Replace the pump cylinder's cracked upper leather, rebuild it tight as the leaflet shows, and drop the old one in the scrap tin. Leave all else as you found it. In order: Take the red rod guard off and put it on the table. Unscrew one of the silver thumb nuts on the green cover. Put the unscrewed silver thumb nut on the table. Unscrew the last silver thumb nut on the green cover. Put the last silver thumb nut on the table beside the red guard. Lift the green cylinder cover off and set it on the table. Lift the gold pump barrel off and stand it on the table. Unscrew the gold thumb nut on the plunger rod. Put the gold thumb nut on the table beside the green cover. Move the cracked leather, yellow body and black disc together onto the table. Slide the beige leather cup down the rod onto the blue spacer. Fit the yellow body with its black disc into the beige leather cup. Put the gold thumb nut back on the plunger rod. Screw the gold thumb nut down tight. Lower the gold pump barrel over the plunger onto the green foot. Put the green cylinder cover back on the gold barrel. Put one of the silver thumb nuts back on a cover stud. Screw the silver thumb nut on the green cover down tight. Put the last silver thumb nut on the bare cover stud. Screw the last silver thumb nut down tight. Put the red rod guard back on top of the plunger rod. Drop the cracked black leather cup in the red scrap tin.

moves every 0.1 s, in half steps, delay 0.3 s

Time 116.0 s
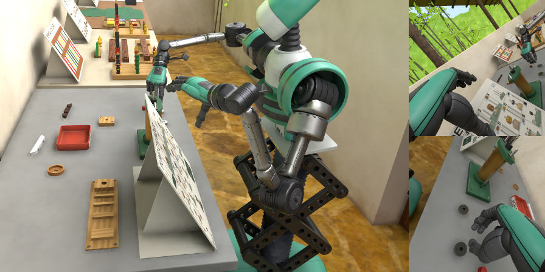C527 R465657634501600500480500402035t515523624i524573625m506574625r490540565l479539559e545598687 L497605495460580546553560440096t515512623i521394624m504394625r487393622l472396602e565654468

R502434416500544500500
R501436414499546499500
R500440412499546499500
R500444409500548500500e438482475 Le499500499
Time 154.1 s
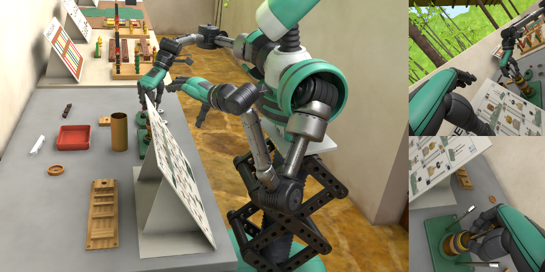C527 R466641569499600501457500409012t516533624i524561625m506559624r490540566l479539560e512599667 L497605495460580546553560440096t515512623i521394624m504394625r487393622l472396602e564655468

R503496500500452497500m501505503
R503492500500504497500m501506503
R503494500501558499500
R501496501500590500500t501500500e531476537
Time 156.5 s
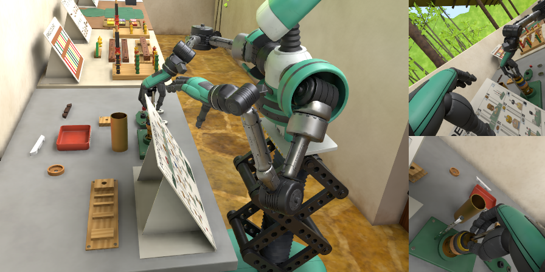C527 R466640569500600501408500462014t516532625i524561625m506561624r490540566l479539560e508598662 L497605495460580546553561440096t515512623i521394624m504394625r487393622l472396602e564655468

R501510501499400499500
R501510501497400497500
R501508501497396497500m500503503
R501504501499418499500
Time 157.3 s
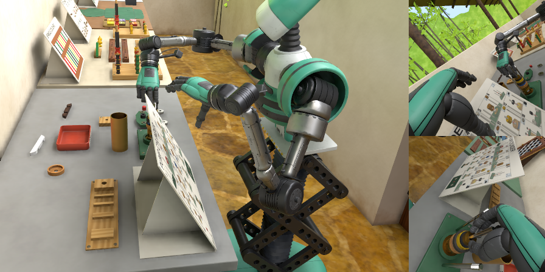C527 R466640569500600500514500401013t515533624i524561625m506560626r490540566l479539560e507602661 L497605495460580546553560440096t515512623i521394624m504394625r487393622l472396602e564654468

R503498500500602500500m500498498
R501498499500600500500
R499500499501600501500
R499500499501602501500e475504474
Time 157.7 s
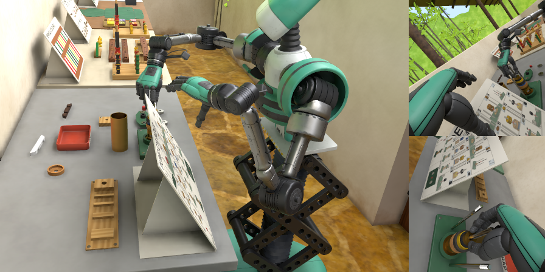C527 R466640569501600500456501410015t514532625i524561625m506562626r490540566l479539560e512598667 L497604495460580546553560440096t515512623i521394624m504394625r487393622l472396602e564654468

R499498499501608501500
R500500500501614501500
R500502500501592501500
R500512500501546501500
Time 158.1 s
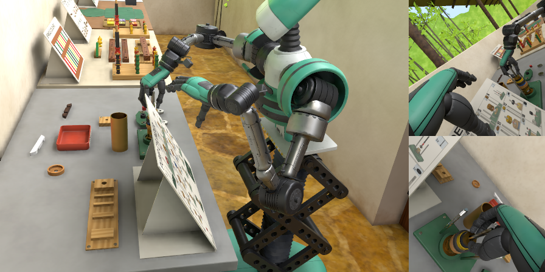C527 R466640569501600500406501466014t514532625i524561625m506561625r490540566l479539560e508598662 L497605495460580546553560440096t515512623i521394624m504394625r487393622l472396602e564655468

R500516500503486500500
R503516503503428497500e534502551
R502512504500396497500e552502573
R503510503499390499500e550506563
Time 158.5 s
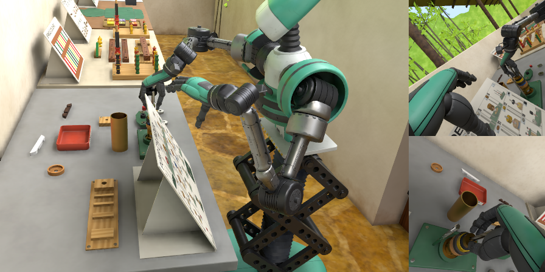C527 R466640569499600500400499499014t514532625i524561625m506561625r490540566l479539560e503599655 L497605495460580546553560440096t515512623i521394624m504394625r487393622l472396602e564655468

R503510503499394499500m500501502e537508543
R501510501499396499500
R501510501499398499500m500502502
R500510503499398499500
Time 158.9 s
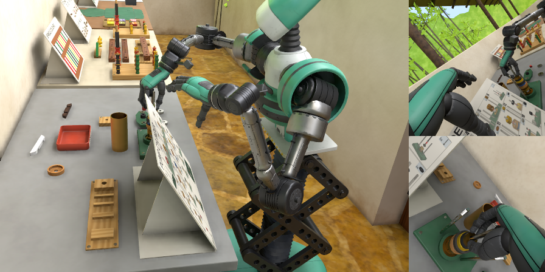C527 R466640569500600501429500430013t516533625i524561625m506560624r490540566l479539560e512599667 L497605495460580546553560440096t515512623i521394624m504394625r487393622l472396602e564655468

R500510503499396499500m501503502
R501504501499416499500t498499499
R501494501499458499500m501503503
R501492501500510497500e506490508
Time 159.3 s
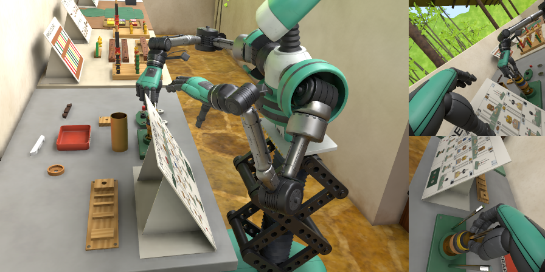C527 R466640569499600500496500400013t516533625i524561625m506560624r490540566l479539560e509602663 L497605495460580546553560440096t515512623i521394624m504394625r487393622l472396602e564655468

R501494501501562499500t500500501m500503502
R501498501500592500500t501500501m500499499
R503498500500600500500
R501498499500600500500m500498498
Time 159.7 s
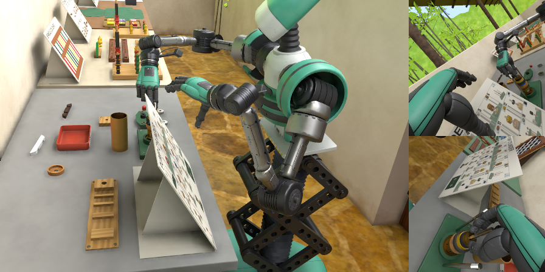C527 R466639569500600501492501400015t514532624i524561625m507563627r490540566l479539560e509601664 L497605495460580546553560440096t515512623i521394624m504394625r487393622l472396602e564655468

R499500499501602501500e493500493
R499500499501606501500
R499500499501612501500
R500498500501616501500
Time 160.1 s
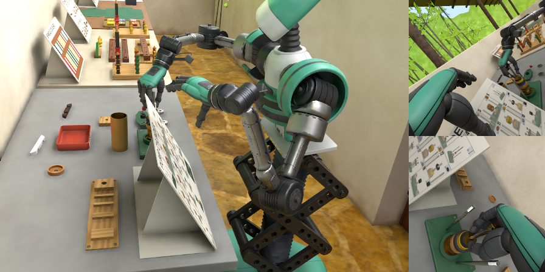C527 R466639569501600500427501432014t515532625i524561625m507561625r490540566l479539560e512599667 L497605495460580546553560440096t515512623i521394624m504394625r487393622l472396602e564655468

R500504500501588501500
R499512499501540501500
R500516500503480500500
R504516501503422497500e537502557
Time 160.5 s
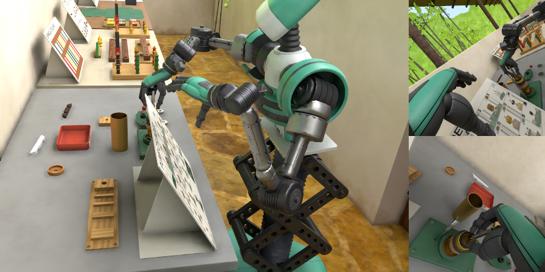C527 R466640569500600499400500502014t515532625i524561625m507561625r490540566l479539560e503600655 L497605495460580546553560440096t515512623i521394624m504394625r487393622l472396602e564655468

R503512506500394497500e553502572
R502510504499390499500e549504559
R500510503499394499500m500501502
R501510501499398499500t498499500
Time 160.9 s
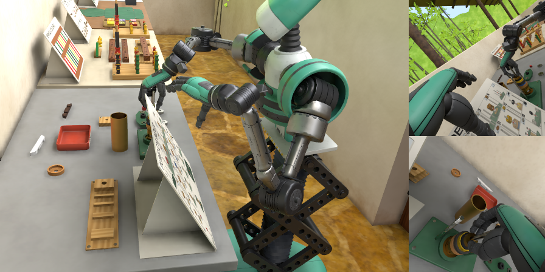C527 R466640569500600500408500460013t516533625i524561625m507561624r490540566l479539560e508600662 L498605495460580546553560440096t515512623i521394624m504394625r487393622l472396602e564655468

R501510501499398499500
R500510503499398499500t498499500
R500508503499396499500t498499500m500503503
R501502501499420499500
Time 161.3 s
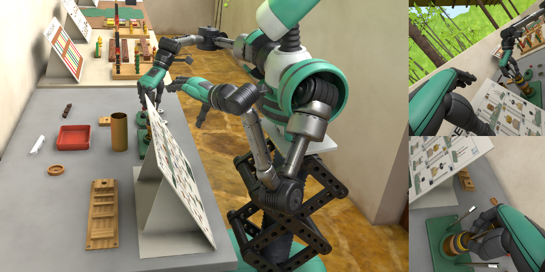C527 R466640569500600501461500408012t516533624i524561625m506560624r490540566l479539560e512601667 L497605495460580546553560440096t515512623i521394624m504394625r487393622l472396602e564655468

R501494501499462499500t498499500m500504503
R501492501500516497500t500499500e506488508
R503494500501566499500t501500500
R503498500500594500500m500501499
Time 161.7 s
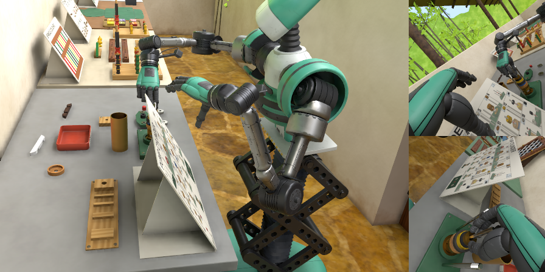C527 R466640569500600500513500401014t514532624i524561625m506560626r490540566l479539560e507604661 L497605495460580546553560440096t515512623i521394624m504394625r487393622l472396602e564655468

R503500500500600500500m500499498
R500498500500600500500
R499500499500600500500m500499499e493478493
R499498499500600500500m500499500
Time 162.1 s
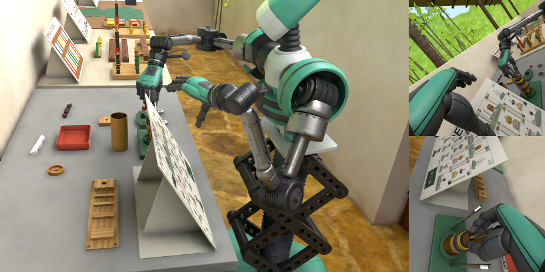C527 R466639569500600501455501411015t515532624i524561625m506563626r490540566l479539560e512600667 L497604495460580546553560440096t515512623i521394624m504394625r487393622l472396602e564654468

R500498500501604501500
R501500499501612501500e447490428
R499498499501592501500
R499498499501546501500
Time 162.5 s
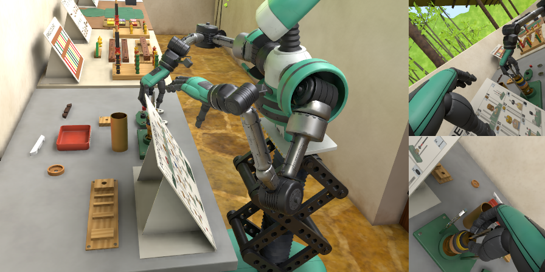C527 R466639569501600500406501466014t515532624i524561625m506562625r490540566l479539560e508597662 L497605495460580546553560440096t515512623i521394624m504394625r487393622l472396602e564655468

R500500500503512500500
hold
hold
R500510500
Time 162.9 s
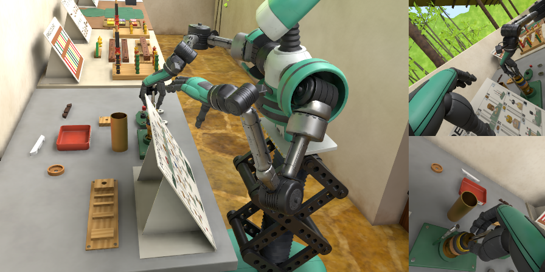C527 R466639569500600499400500507014t515532624i524561625m506561625r490540566l479539560e502596654 L497605495460580546553560440096t515512623i521394624m504394625r487393622l472396602e564654468

R500518500501492499500
R503516500500450497500
R503514500500406497500e548508572
R503512503499392499500e553506572
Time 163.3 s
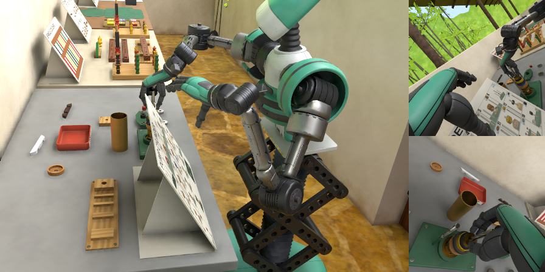C527 R466640569499600501400499504014t515532624i524561625m506561625r490540566l479539559e502596654 L497604495460580546553560440096t515512623i521394624m504394625r487393622l472396602e564654468

R503510503497394497500m501502502e543508551
R501510501497398497500e529510533
R501510501499400499500
R501510501499402499500m500503503
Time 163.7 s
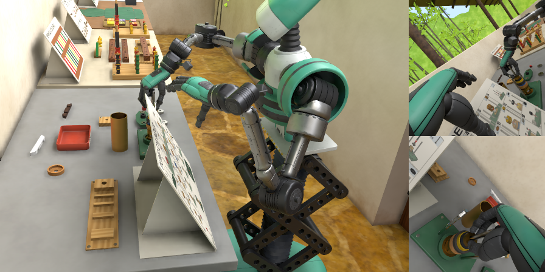C527 R466640569500600501422501437013t516533624i524561625m506560624r490540566l479539560e511597666 L497605495460580546553560440096t515512623i521394624m504394625r487393622l472396602e564655468

R501510501499400499500t498499500m500504503
R501508501499400499500
R501500501497434497500m501505503
R501492501498478496500
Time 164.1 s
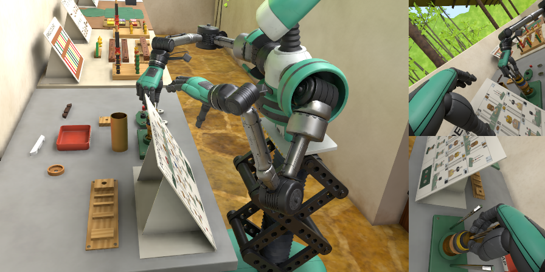C527 R466640569499600501485501401012t516533624i524561625m506559624r490540566l479539560e510600665 L497605495460580546553560440096t515512623i521394624m504394625r487393622l472396602e564655468

R501492501501532499500m501505503
R503496500503578500500t501500500m500503501e528478534
R503498503500598500500m500498498
R501498501499600501500m499497498
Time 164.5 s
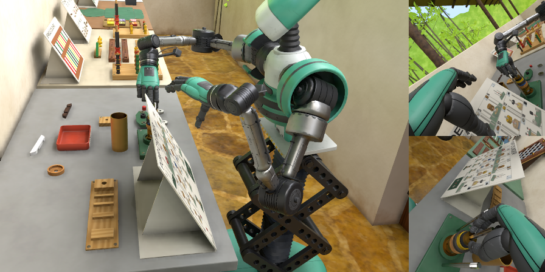C527 R466639569500600500503500400015t514532624i524561625m507564627r490540566l479539560e508601663 L497605495460580546553560440096t515512623i521394624m504394625r487393622l472396602e564655468

R501500499500600500500
R499500499500602500500e485500483
R499500499501604501500
R499500499501610501500
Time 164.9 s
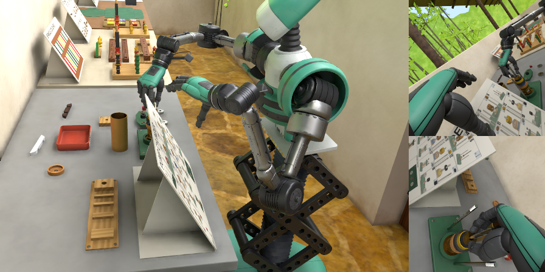C527 R466639569501600500435501424014t515532624i524561625m506562626r490540566l479539560e513597667 L497605495460580546553560440096t515512623i521394624m504394625r487393622l472396602e564654468

R499498499501610501500
R500506500501574501500
R500514500503524500500
R501516501503462500500
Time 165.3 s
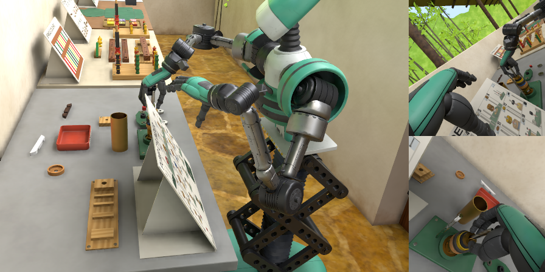C527 R466639569501600499400500493014t515532624i524561625m506562625r490540566l479539560e504597657 L497605495460580545553560440096t515512623i521394624m504394625r487393622l472396602e564654468

R503514503501410499500e545504566
R502510504500392497500e552502570
R500510503499392499500t499499501e544506552
R499508501499394499500m501498499
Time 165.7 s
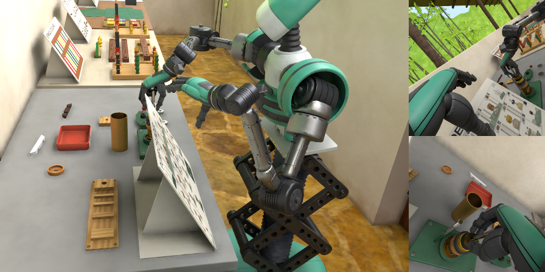C527 R466640569500600500404500474014t516533624i524561625m506563626r490540566l479539560e506598660 L498605495460580546553561440096t515512623i521394624m504394625r487393622l472396602e564655468

R500508503499398501500
R500508503497400500500t498498501m500497499
R499508504497398500500
R499508501497400500500i500500501m500496499
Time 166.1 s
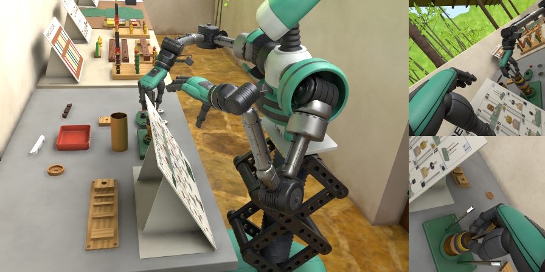C527 R466640569500600501450501414014t516533624i524561625m507563626r490540566l479539560e512599667 L497605495460580546553560440096t515512623i521394624m504394625r487393622l472396602e564654468

R499500501497432500500t498498500
R500492500499476499500
R499492501500532500500i500500499e512486517
R500494500500578500500e530476539
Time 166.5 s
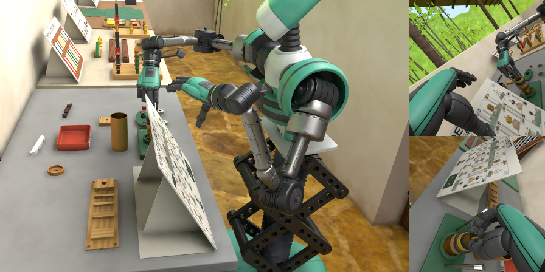C527 R466640569500600500512500401014t515532625i524561626m507562626r490540566l479539560e507602661 L497605495460580546553560440096t515512623i521394624m504394625r487393622l472396602e564654468

R501496501500598500500t501501500m500501500
R503498500500600500500
R501500499500600500500
R499500499500602500500e487504485
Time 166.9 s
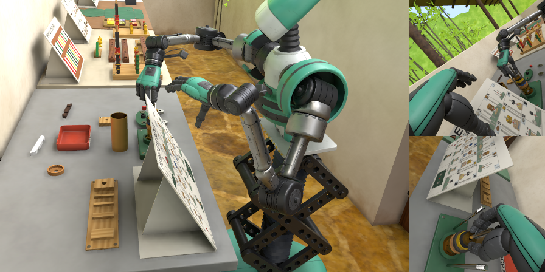C527 R466639569500600501467501406014t514531625i524561625m507560625r490540566l479539560e512599667 L497605495460580546553560440096t515512623i521394624m504394625r487393622l472396602e564655468

R499498499501604501500
R499498499501610501500
R500500500501610501500
R500508500501574501500
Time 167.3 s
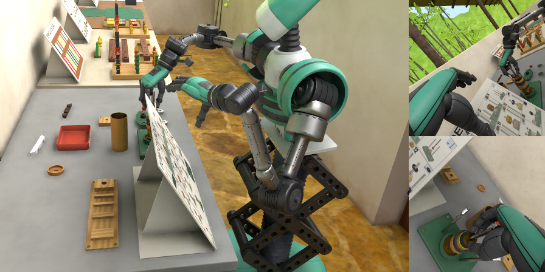C527 R466639569501600500411501454014t515532625i524561625m507561625r490540566l479539560e509598664 L497604495460580545553560440096t515512623i521394624m504394625r487393622l472396602e564654468

R499514499503524500500
R501514501503462500500
R503514503501410499500m500501501e545502566
R503512503500390497500
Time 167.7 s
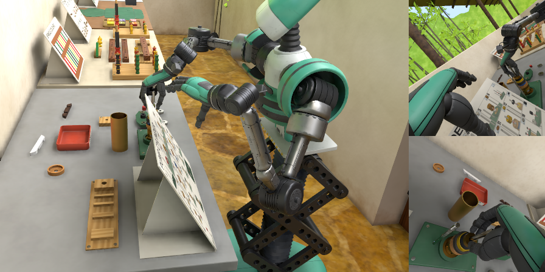C527 R466640569500600499400500505014t515532625i524561625m507561625r490540566l479539560e502599654 L497605495460580546553560440096t515512623i521394624m504394625r487393622l472396602e564654468

R503512503500392497500m500502502
R501510501499396499500
R501510501499396499500t498499500m500503502
R500510503499398499500m500503503
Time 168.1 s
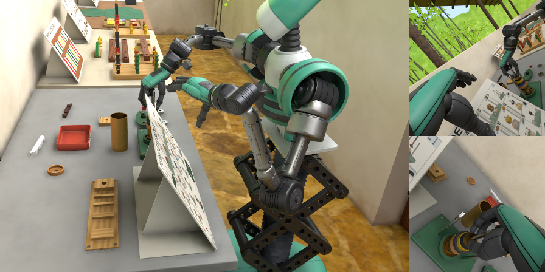C527 R466640569500600501421500439012t516533624i524561625m506560624r490540566l479539560e511599666 L498605495460580546553560440096t515512623i521394624m504394625r487393622l472396602e564655468

R500510503499398499500m500504503
R501508501499400499500t498498500e469512463
R501500501499432499500
R501492501499476499500m501505503
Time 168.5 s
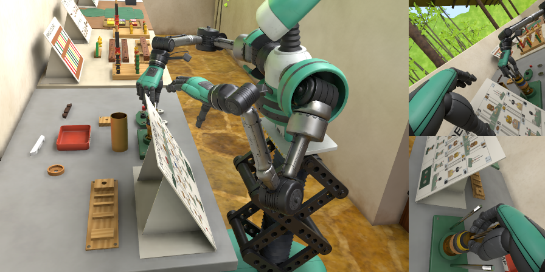C527 R466640569499600501484500401012t515533624i524561625m506559624r490540566l479539560e510602665 L497605495460580546553560440096t515512623i521394624m504394625r487393622l472396602e564655468

R503492500500532497500m501505502
R503496500501578499500t501501500
R501498501500598500500m500499499
R500498500500600500500m500497498
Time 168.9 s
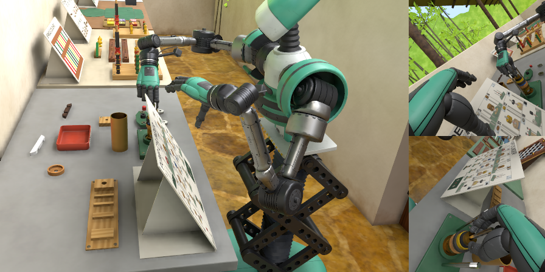C527 R466639569500600500502500400016t514531624i524562625m507564627r490540566l479539560e508602663 L497605495460580546553560440096t515512623i521394624m504394625r487393622l472396602e564655468

R500500497500598500500e503480503
R500500497500600500500
R499498499501600501500e472480468
R500500500501606501500
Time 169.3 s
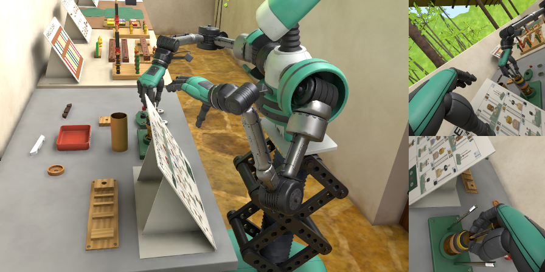C527 R466639569501600500435501424014t515532624i524562625m507562625r490540566l479539560e512598667 L497605495460580546553560440096t515512623i521394624m504394625r487393622l472396602e564654468

R500498500501612501500
R499498499501580501500e458490439
R499498499
R500500500503506500500
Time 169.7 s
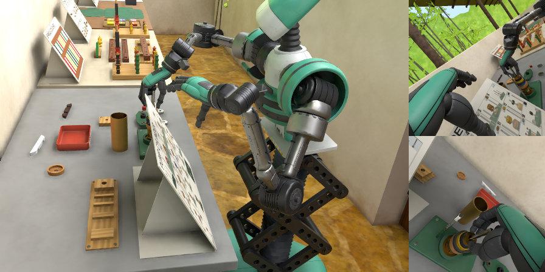C527 R466639569500600499400500492014t515532624i524562625m507562625r490540566l479539560e504596657 L497605495460580545553560440096t515512623i521394624m504394625r487393622l472396602e564654468

hold
R501500501
R500506500
R500516500501498499500
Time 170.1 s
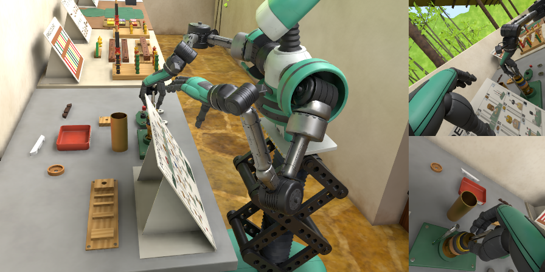C527 R466639569500600500400500507014t515532624i524562625m507562625r490540566l479539560e502595653 L497605495460580545553560440096t515512623i521394624m504394625r487393622l472396602e564654468

R500514500501460499500
R501512501500414497500
R503510503497392497500e553510572
R503510503499392499500m500501502e546508557
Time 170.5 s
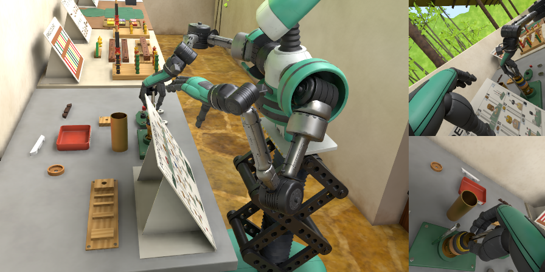C527 R466640569500600501400500495014t515532624i524562625m507560624r490540566l479539560e503595656 L497605495460580546553561440096t515512623i521394624m504394625r487393622l472396602e564654468

R501510501499396499500e532510539
R501510501499400499500e516512518
R501510501499402499500t498499500m500503503e499514499
R500510503497400497500
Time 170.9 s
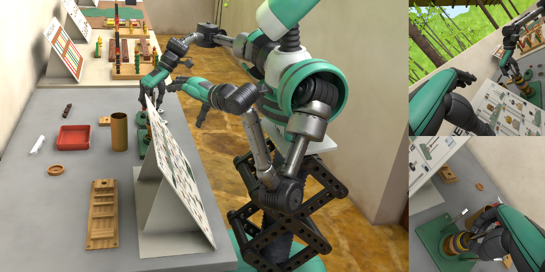C527 R466640569500600501433501426013t516533624i524562625m506560624r490540566l479539560e512597667 L497605495460580546553560440096t515512623i521394624m504394625r487393622l472396602e564655468

R500508503497398497500
R501502501499426499500m500505503
R503494500m500505503
R503492500500522497500m501506503
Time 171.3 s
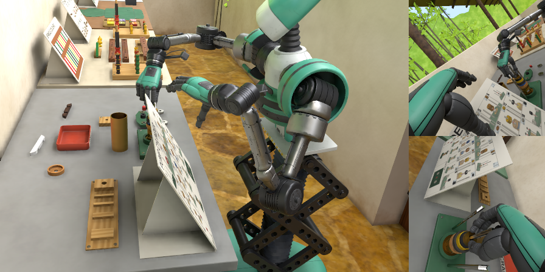C527 R466640569499600500500500400013t515532624i524562625m506559624r490540566l479539560e509600663 L497605495460580546553560440096t515512623i521394624m504394625r487393622l472396602e564655468

R503494500501570499500
R501498501500596500500m500500499e531476534
R501500501500600500500m500497498
R501498499500600500500t501500500
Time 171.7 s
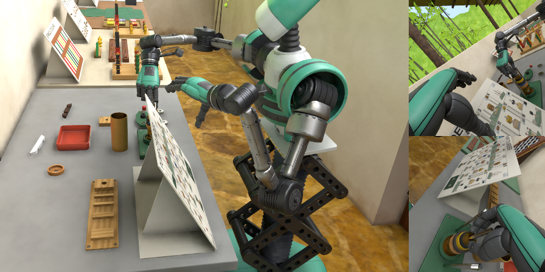C527 R466639569500600501489501401016t515532624i524562625m507565627r490540566l479539560e510600664 L497605495460580546553560440096t515512623i521394624m504394625r487393622l472396602e564655468

R500500500501602501500e490500490
R499500499501604501500
R499500499501608501500
R499498499501612501500
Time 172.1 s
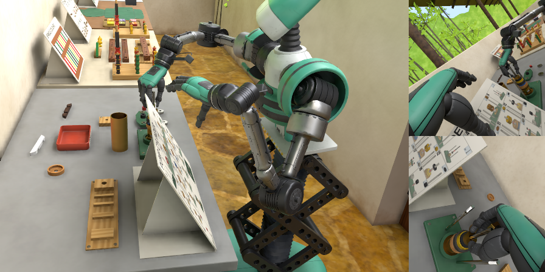C527 R466639569501600500424501435015t515532624i524562625m507562625r490540566l479539560e512596667 L497605495460580546553560440096t515512623i521394624m504394625r487393622l472396602e564655468

R500504500501584501500
R500514500
R500514500503474500500
R503514500501418499500e540504560
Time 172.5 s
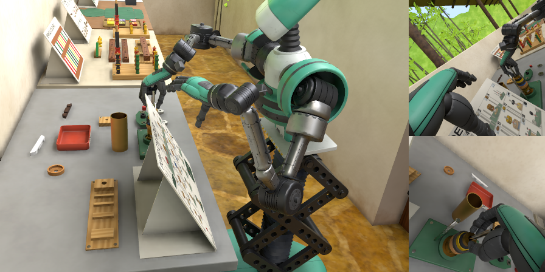C527 R466639569500600499400500503015t515532624i524562625m507562625r490540566l479539560e503597655 L497605495460580546553560440096t515512623i521394624m504394625r487393622l472396602e564655468

R504512501500392497500t499501500e552504570
R503510503501390499500e546508557
R501510501499394499500m500502502e532512536
R503510500499396499500e518512519
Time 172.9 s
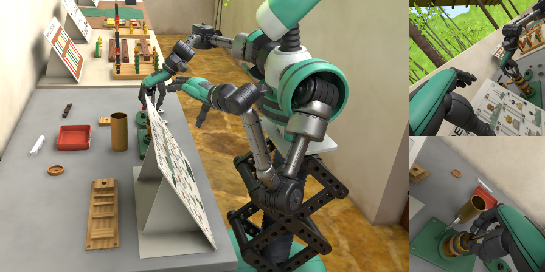C527 R466640569500600500409500459013t516533624i524562625m506560624r490540566l479539560e509597663 L497604495460580546553560440096t515512623i521394624m504394625r487393622l472396602e564655468

R501510501499398499500t498499501m500503503
R501510501499398499500
R501508501499396499500
R501502501499424499500t498498500m501504503
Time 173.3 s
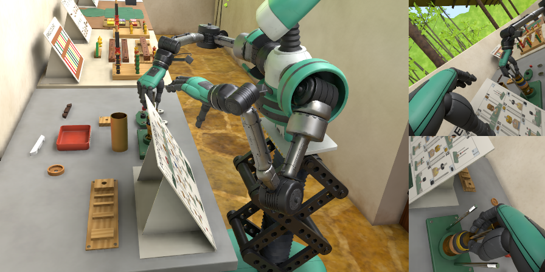C527 R466640569499600501462501407012t516533624i524562625m506560624r490540566l479539560e512599667 L497605495460580546553560440096t515512623i521394624m504394625r487393622l472396602e564655468

R501494501
R501492501500522497500
R501496501501570499500t501500500e527480533
R501498501500594500500m500500499
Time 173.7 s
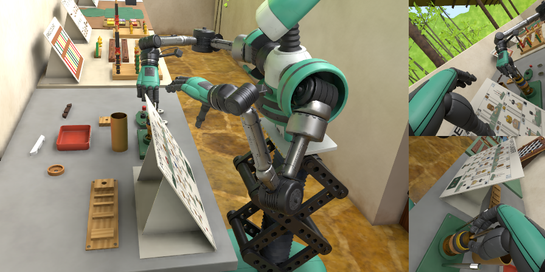C527 R466639569500600500513500401014t514532625i524562625m506562626r490540566l479539560e507601661 L497605495460580546553560440096t515512623i521394624m504394625r487393622l472396602e564655468

R503498500500600500500m500498499
R501500499500600500500m500498499
R499500499501602501500e490500490
R499500499501604501500
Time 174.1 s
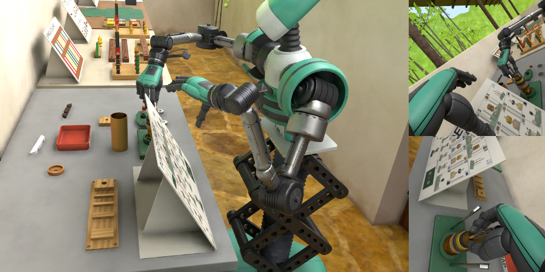C527 R466639570501600501453501412015t515532625i524562625m507563626r490540566l479539560e512598667 L497604495460580546553560440096t515512623i521394624m504394625r487393622l472396602e564654468

R499498499500608500500
R500498500501612501500
R500506500501584501500
R500514500
